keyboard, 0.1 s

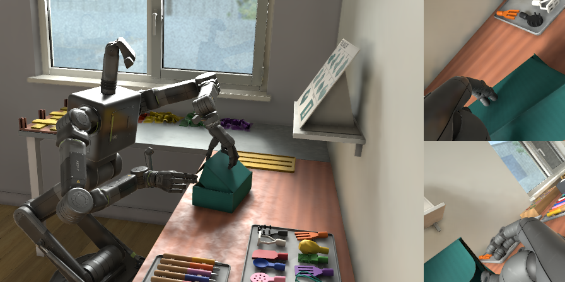R -39 624 1498, 100 6 7, 8 -34 -94, 23, tips 15 28 124, 23 66 125, 6 66 125, -10 40 64, -21 39 58. L 56 592 1597, -11 99 5, -91 -12 39, 78, tips 15 1 125, 24 -92 126, 6 -92 125, -10 -40 63, -21 -39 57. Base. Camera 731, 1 30 95, 100 -4 0

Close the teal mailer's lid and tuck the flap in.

R> a2 r2 s4 q3 j2 little 0 0 1 L> f1 l1 x16
